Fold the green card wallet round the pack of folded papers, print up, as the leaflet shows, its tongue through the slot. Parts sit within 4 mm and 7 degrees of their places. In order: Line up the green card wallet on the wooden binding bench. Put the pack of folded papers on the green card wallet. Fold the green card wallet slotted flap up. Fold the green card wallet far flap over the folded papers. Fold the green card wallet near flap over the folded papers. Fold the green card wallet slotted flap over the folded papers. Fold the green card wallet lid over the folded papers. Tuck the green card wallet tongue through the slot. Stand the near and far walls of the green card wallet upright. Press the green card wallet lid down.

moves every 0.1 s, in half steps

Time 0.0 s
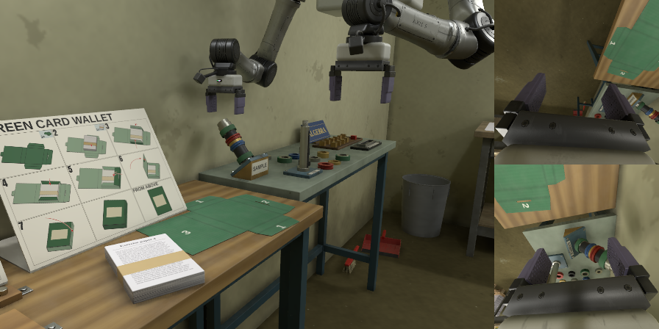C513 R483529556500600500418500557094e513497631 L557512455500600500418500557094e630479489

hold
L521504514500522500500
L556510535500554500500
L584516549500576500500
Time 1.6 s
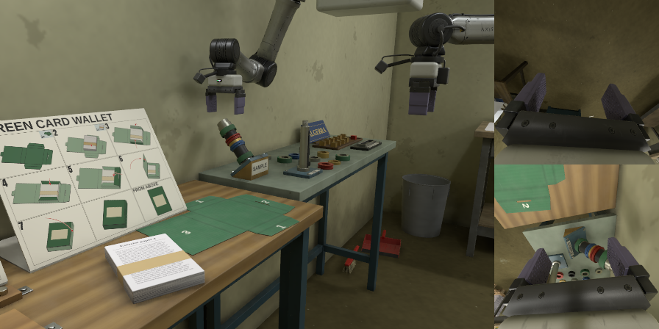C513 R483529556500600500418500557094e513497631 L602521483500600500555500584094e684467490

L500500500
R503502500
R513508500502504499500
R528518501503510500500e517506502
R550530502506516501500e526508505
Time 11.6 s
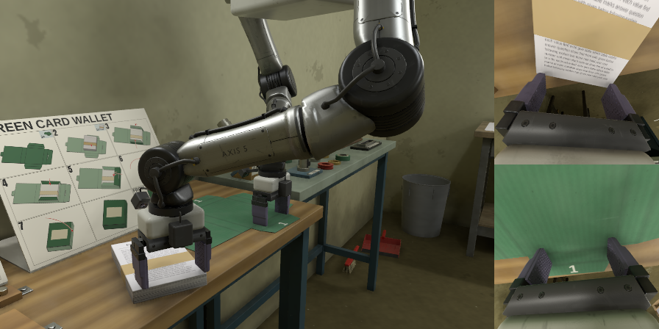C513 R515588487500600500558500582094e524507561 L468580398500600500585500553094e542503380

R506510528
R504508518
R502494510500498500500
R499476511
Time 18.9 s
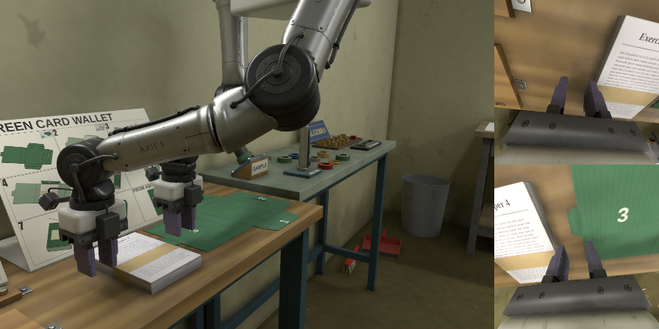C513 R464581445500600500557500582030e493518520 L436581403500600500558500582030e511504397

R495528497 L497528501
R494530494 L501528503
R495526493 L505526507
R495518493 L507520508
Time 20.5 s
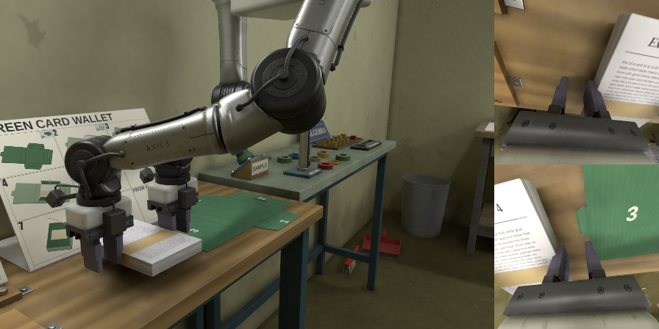C513 R462580442500600501557499582028e491518516 L437579406499600499557502582028e514505397

hold
hold
hold
hold
hold
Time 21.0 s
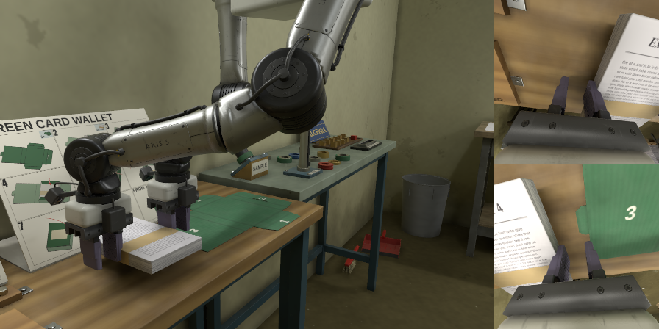C513 R462579442501600501557498582029e491518516 L437578406499600499557501582029e514505397

R508494523e507506533 L519500544
R524494556 L536500576
R535496580 L548504601504500497500
R534496577 L548504596
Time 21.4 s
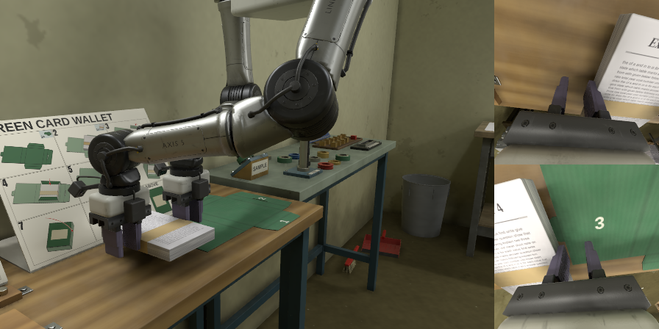C513 R468579455501600501557498582029e496519527 L444578419499600499557501582028e519509400

R529494570 L542500591
R530494571 L542498591
R533494574497498501500e525488581 L544498596504500497500
R533490574e522484582 L547494595
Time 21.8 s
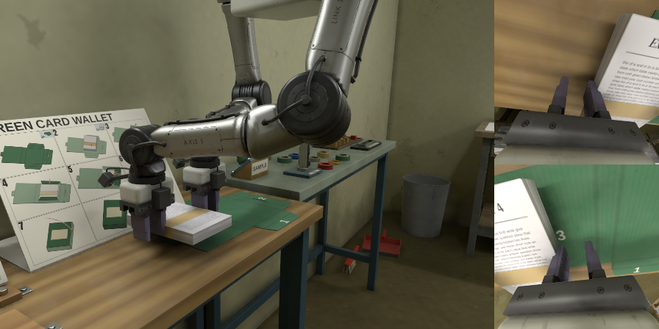C513 R476578472501600501556499583029e503517544 L452578436500600499556501583029e525513406

R531486573e526480579 L543490593
R530484568e527476573 L543488589
R521486550e518480555 L534490572
R509490530 L523492551
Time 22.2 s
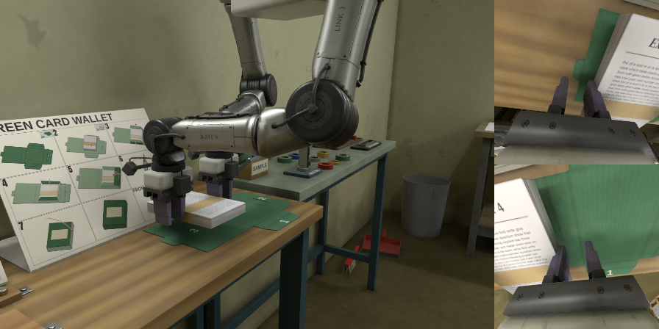C513 R483576486501600501556498583028e509512559 L459576450500600499556501583028e530515413

R501494507 L513496527
R497496496 L508498518
R495496493
hold
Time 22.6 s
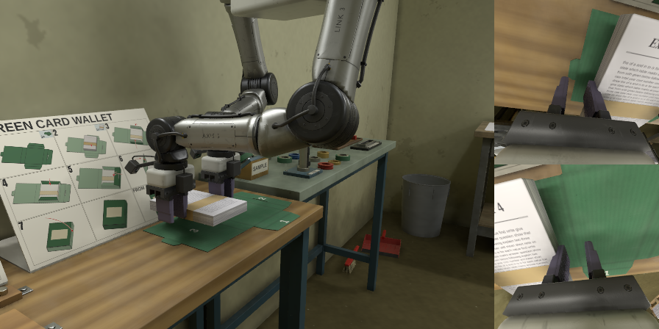C513 R484576487501600501556498583029e510511562 L459576451500600499556501583029e530516414

hold
hold
L507500513503500499500
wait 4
B499500500
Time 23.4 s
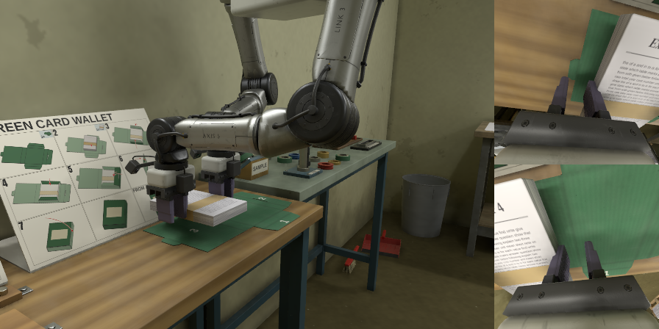C513 R484576488501600501556498583029e510511562 L459576451499600498556502583028e530516414

B497499500
B496498500
B495498500
L505498512 B494497500
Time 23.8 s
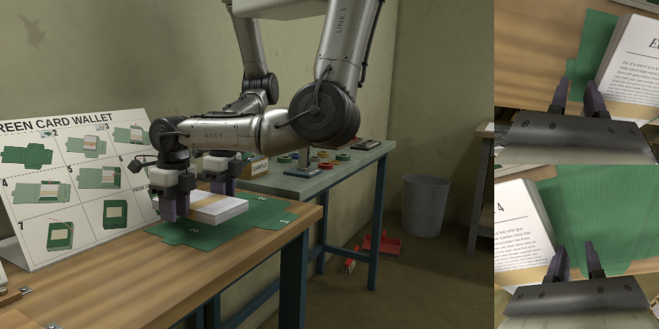C513 R485576489501600501556498583029e511511563 L460576453499600498556502583028e531516415

B492496500
B491497500
B491497500
B491496500
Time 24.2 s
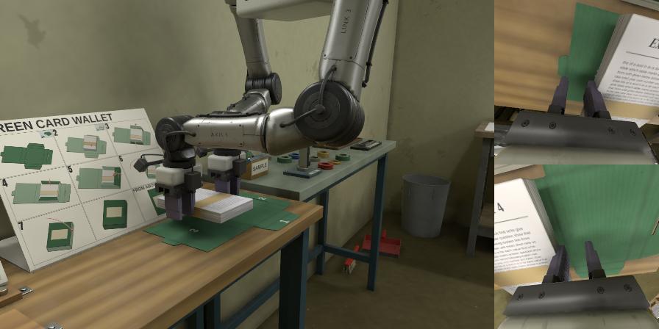C513 R488576492501600501556498583029e513511566 L463576456500600498556502583029e534516418

B491495500
B491495500
B491496500
B491497500
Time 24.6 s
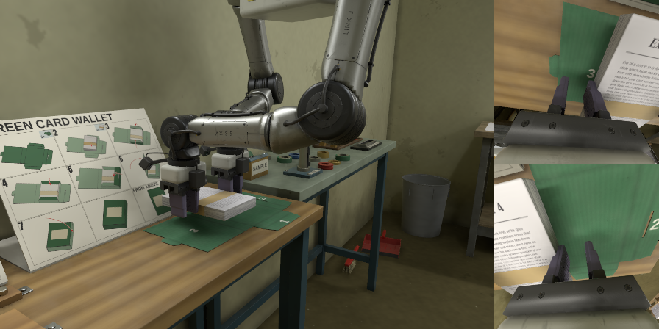C513 R490576496501600501556498583029e515511570 L465576460499600498556502583029e536516422

B492497500
B494497500
R491494491 B495498500
B496498500
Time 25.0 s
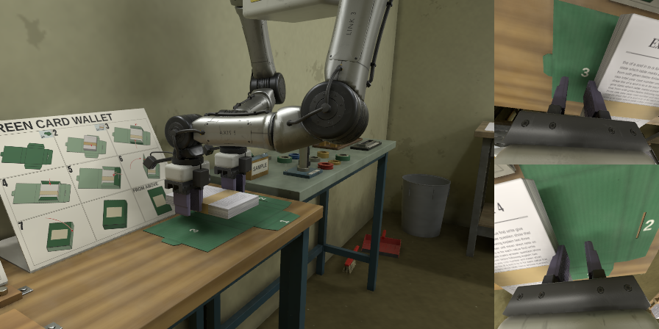C513 R491576498501600501556498583029e517511572 L467576462499600498556502583029e538516424

hold
hold
B499500499
B497499500
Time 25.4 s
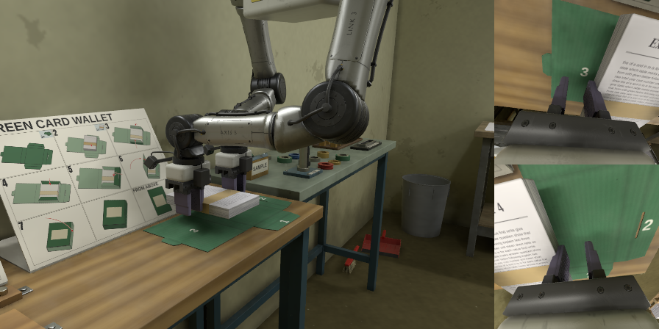C513 R492576499501600501557498582029e517511573 L467576462499600498556502583029e538516425

B496498500
B495498500
B493497500
B492496500
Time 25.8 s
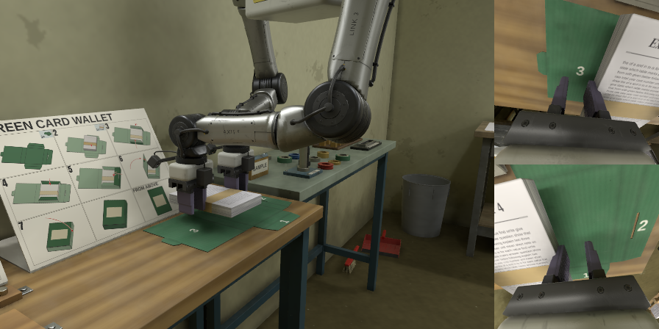C513 R493576501501600501556498583029e519511575 L468576465500600498556502583029e539516427

B491496500
B491496500
B491496500
B491496500
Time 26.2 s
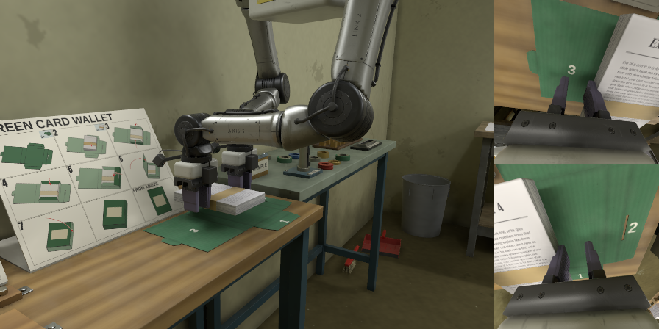C513 R496576505501600501556498583029e521511579 L471576468499600498556502583029e542516430

B491496500
B491496500
B491496499
B492497499
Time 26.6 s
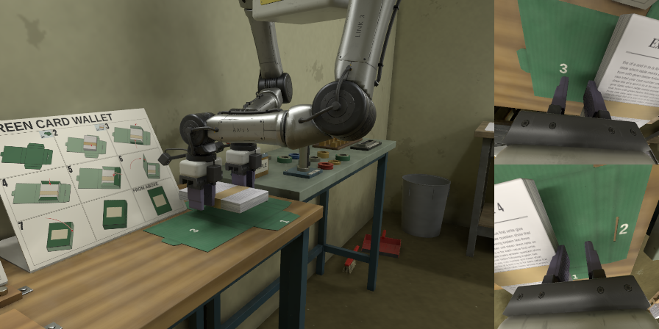C513 R498576508501600501557498582029e524511582 L473576472499600498556502583029e544516434

B494497500
B495498500
B496499500
hold
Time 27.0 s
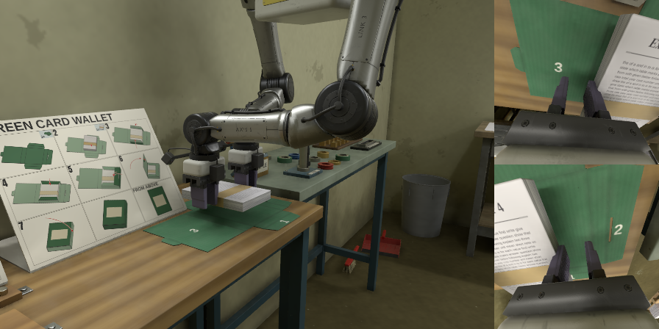C513 R500576510501600501557498582029e525511584 L475576474500600498556502583029e545516436

hold
B499499500
B497498500
B495498500
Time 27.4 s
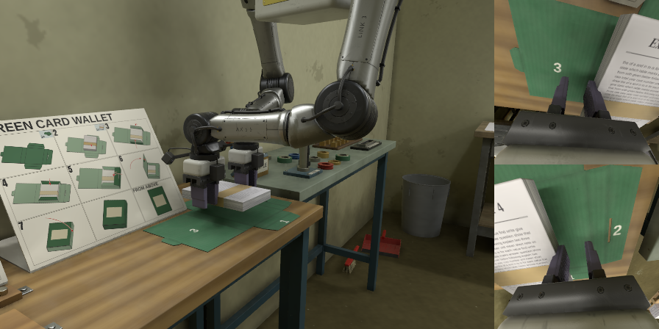C513 R499576511501600501557498582029e525511585 L475576474499600498556502583029e546516437

B494498500
B493497500
B492496500
B491496500
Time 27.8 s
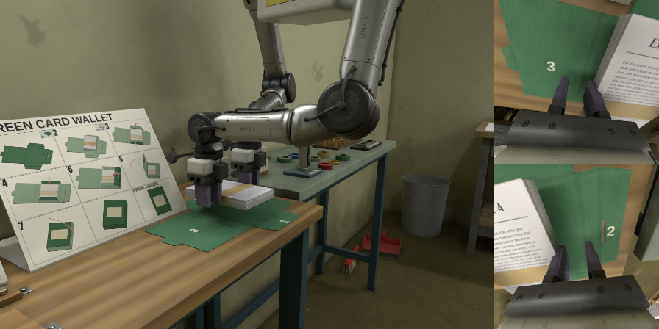C513 R501576513501600501557498582029e527511587 L477576477499600498556502583029e548516439

B490496500
B490496500
B491496500
B492496500
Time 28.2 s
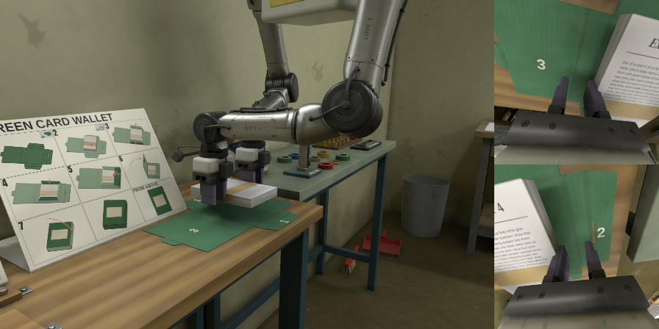C513 R504576517501600501557498582029e530511591 L479576481499600498556502583029e550516443

B493496500
B494497500
B495499500
hold
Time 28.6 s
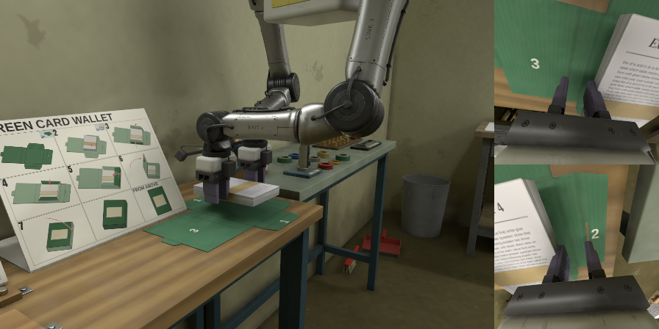C513 R506576519501600501557498582029e532511593 L481576483499600498556502583029e552516445

B499499500
hold
hold
hold
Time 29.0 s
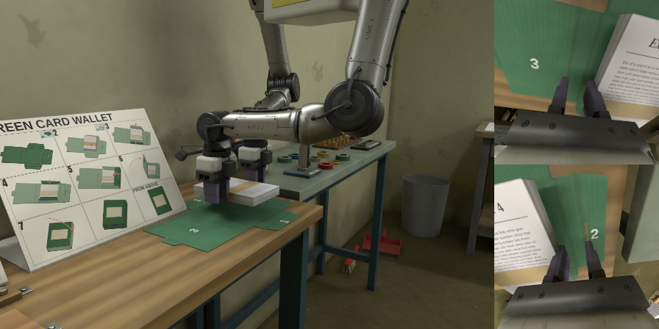C513 R506576519501600501557498582029e532511594 L481576483499600498556502583029e552516445

hold
hold
hold
hold
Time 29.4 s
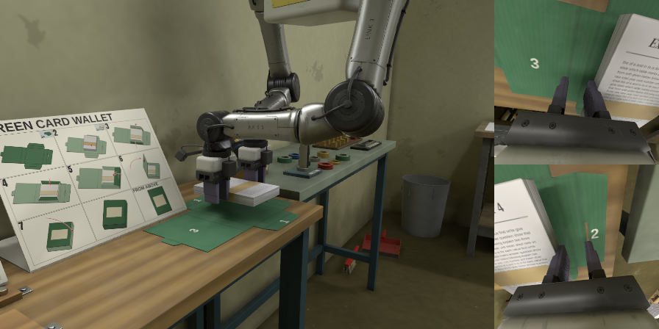C513 R506576519501600501557498582029e532511594 L481576483499600498556502583029e552516445

R492528489 L506532510
R490556488 L504560509
R490544488 L505548507
R490514488 L502516508
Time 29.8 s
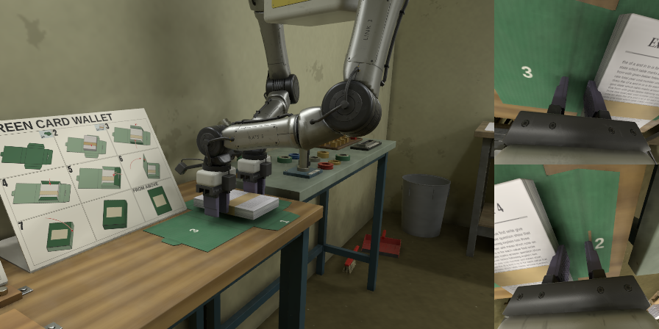C513 R505585519501600501556498583029e531512591 L481584483499600499556501583029e551516447

R490498488
hold
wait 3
R494502490 L509506509
R495508488 L509514509
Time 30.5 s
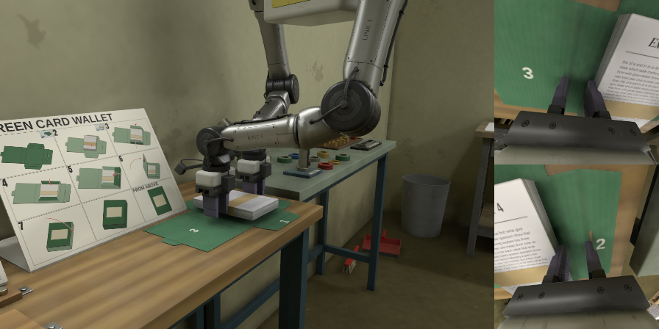C513 R505585519501600501556498583029e531513591 L481585482499600499556501583029e551516447

R495512488 L509516509
R492508489 L506512510
R491504491
L506502510
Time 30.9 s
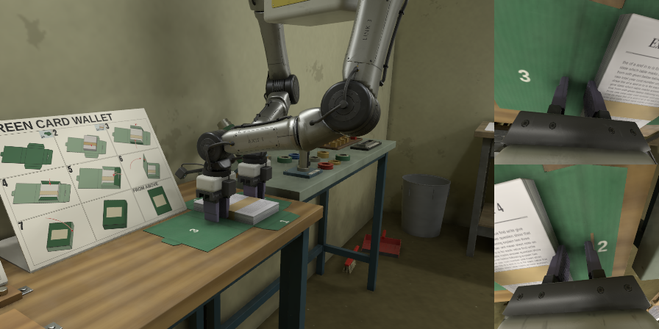C513 R505587518501600501556499583028e531513590 L481587482499600499556501583029e551516448

R496500498 L502502505
R500498504 L498500499
R502498508 L494498494
R507494513500498500470 L492492489
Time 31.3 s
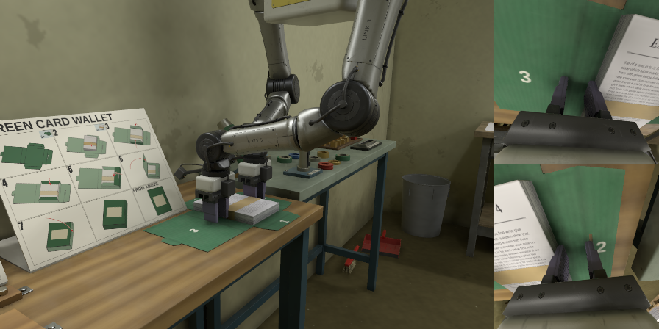C513 R506587519500600500557500582030e531512591 L480587482500600500557500582030e550516447

R511484522e501490528 L494468490
R515478531500496500500 L503448495
R512480541 L529458502
R511486544500496500500 L559484504
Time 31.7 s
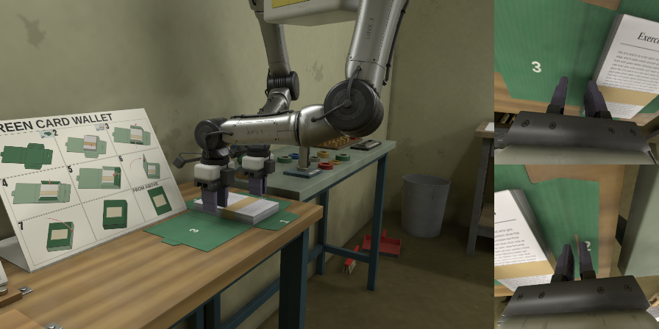C513 R508583525500600500555500584007e532510598 L481579480500600500557500582030e553516444

R507494547500496500500 L579502505
R504500548500496500500 L579506505
R500502547500496500500 L574508505
R502502544500496500500 L571510504
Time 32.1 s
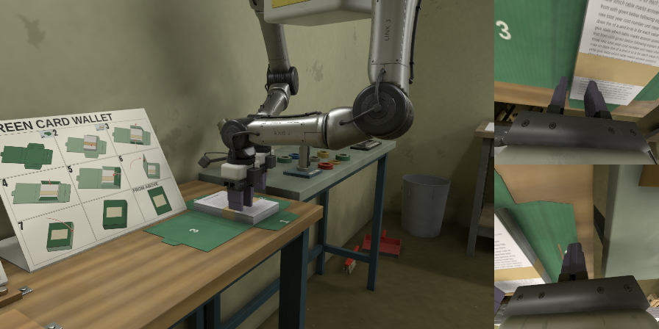C513 R509583535500600500552500585000e532505607 L498580481500600500557500582030e567517441

R502502530 L549508501
R501500519 L522504501
L503500499
hold
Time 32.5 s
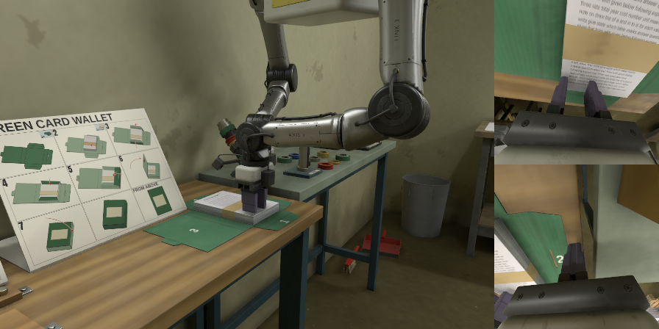C513 R509583540500600500551500586000e532503611 L504581482500600500557500582030e572516440

hold
hold
hold
R498518499e491506495 L500508500
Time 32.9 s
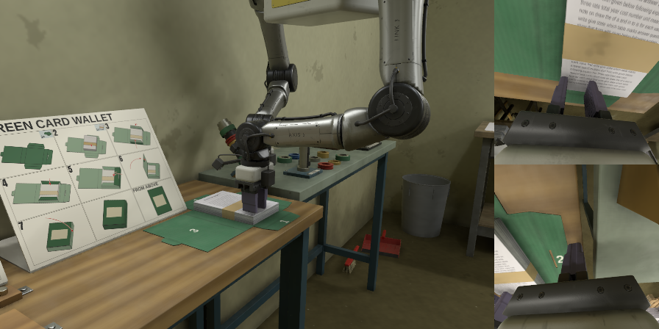C513 R510583540500600500551500586000e532503611 L504581482500600500557500582030e572516440

R499534497e489510487 L501516498
R499534497 L499516497500502500500
R501522498 L500512500
R499512502
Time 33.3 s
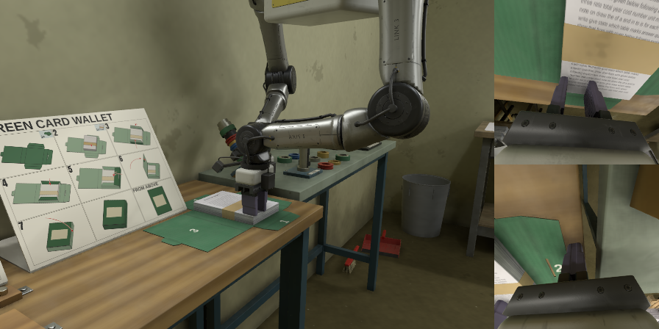C513 R510589539500600500551500586000e530505608 L504583481500600500557500582030e572516440

R496504500 L500512500500500500500
R494504494
R490504490501500503500
R489500487506500510500
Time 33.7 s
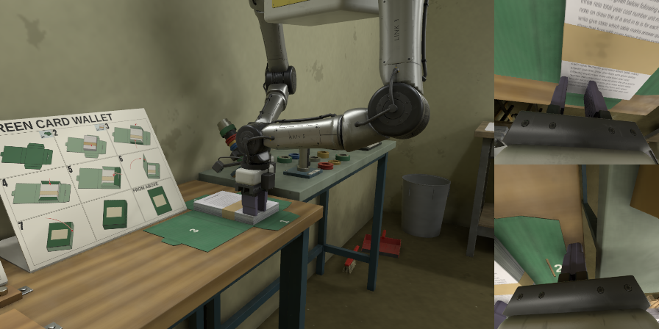C513 R509589539499600501551499586000e530505608 L504583481500600500557500582030e572516440

R489498487510502519500
R495500493508516515500
R498500495500528509500
R497490494498522504500
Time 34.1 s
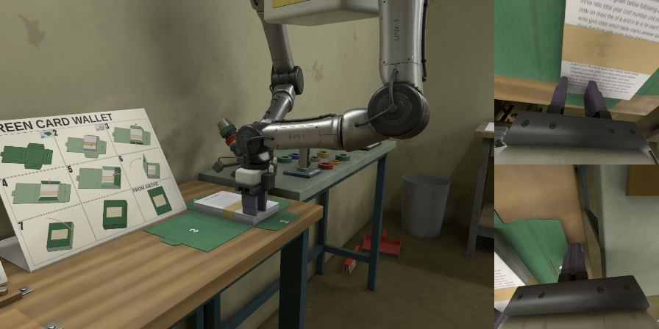C513 R509588538491599507561500579000e536506604 L504583481500600500557500582030e572516440

R497480494
R494470490496502498500e498498508
R493466487e493498510
R489466483496498495500
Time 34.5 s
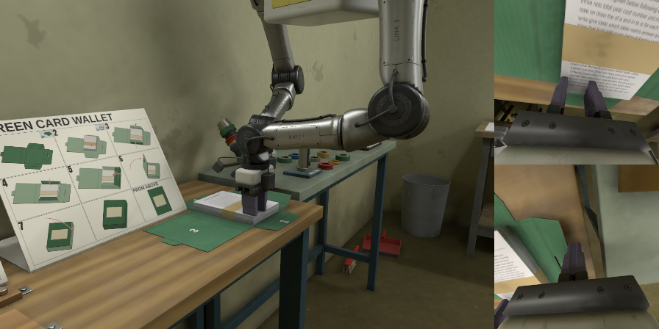C513 R508582537493600506562500578000e536505605 L504583481500600500557500582030e572516440

R486468479492496494500
R481468472492496494500
R476470465492496494500
R470474455489494494500
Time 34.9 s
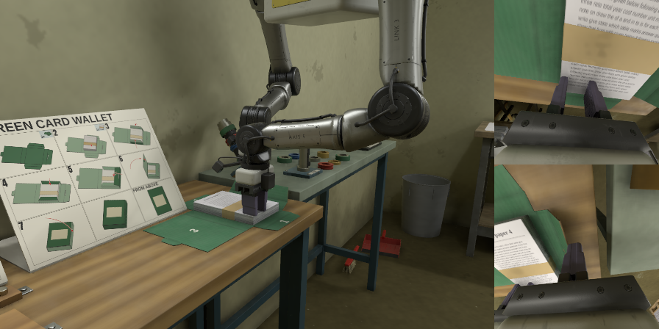C513 R504576532498600501559500581000e533506605 L504583481500600500557500582030e572516440

R467482451486494497500
R466488453485496499500
R467494455488498498500
R470502459490500502500
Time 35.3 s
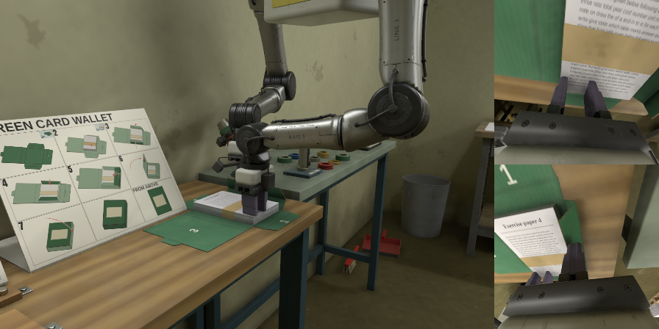C513 R498574522500600492557507582000e529510600 L504583481500600500557500582030e572516440

R474508464491502504500e482512479
R482512475493500505500
R482512486
R469504515504500502500
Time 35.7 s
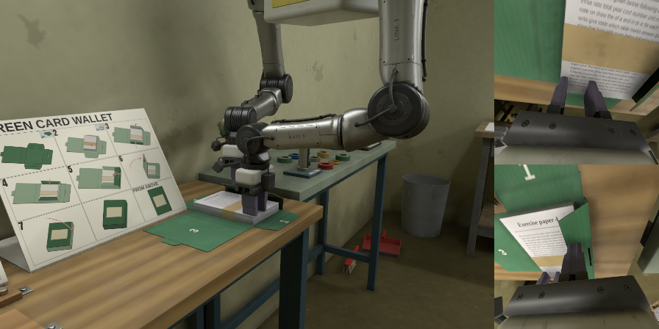C513 R494576517498599488557511581000e526512596 L504583481500600500557500582030e572516440

R448492543511500501526
R429490553512498499500
R418494547510498498500
R412500537507496499500
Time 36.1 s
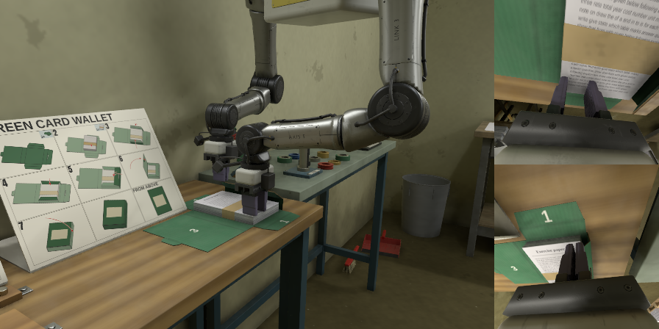C513 R479574527498600495556505583008e518511600 L504583481500600500557500582030e572516440

R412506530505496498500e433500507
R412516517504496497500
R413526501505496498500
R432546487505496498500
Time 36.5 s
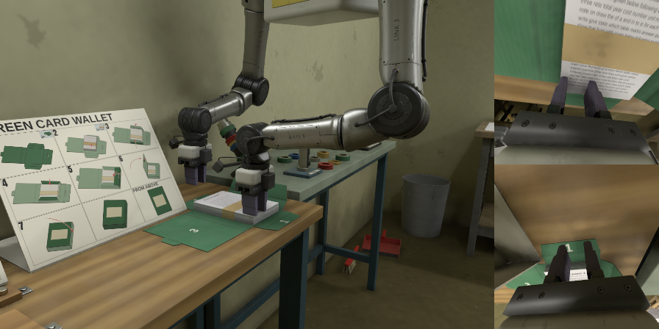C513 R460579529499600499553501585026e504512598 L504583481500600500557500582030e572516440

R450558483504496500500
R475544487
R492520494
R500506500500500500500
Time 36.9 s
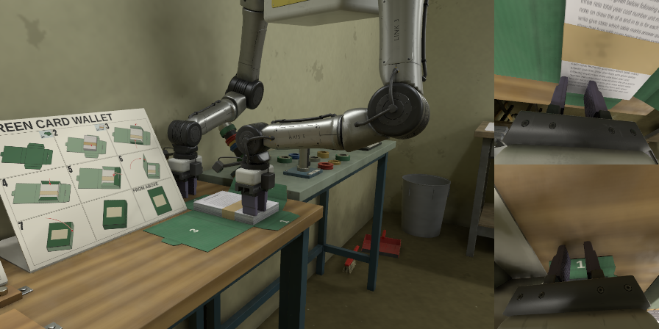C513 R456587527500600500552500585026e499514591 L504583481500600500557500582030e572516440

hold
hold
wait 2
R499510502
R499518502
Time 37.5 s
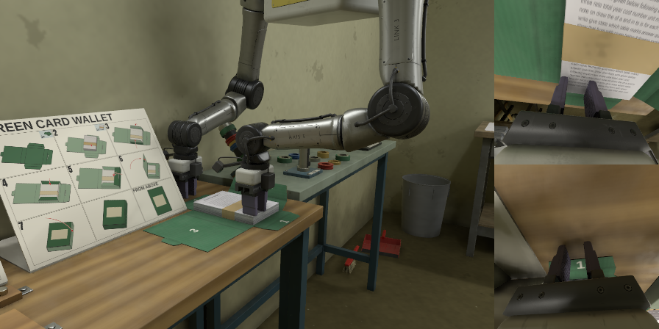C513 R456587527500600500552500585026e499514591 L504583481500600500557500582030e572516440

R499514502
R500504500
R506502497
R510502494497500501500
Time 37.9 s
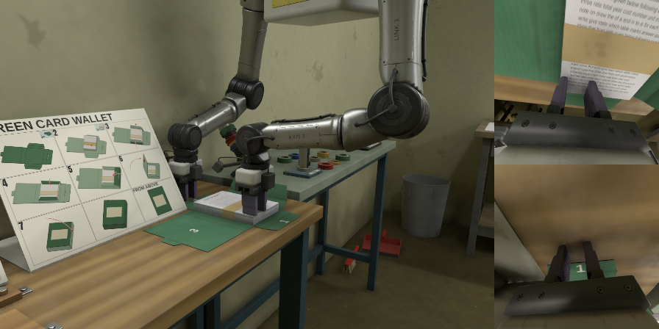C513 R456589527500600500552500585026e499515590 L504583481500600500557500582030e572516440

R510498494491500504500
R506496497486502509500
R507498499490514506500
R509498500495522502500
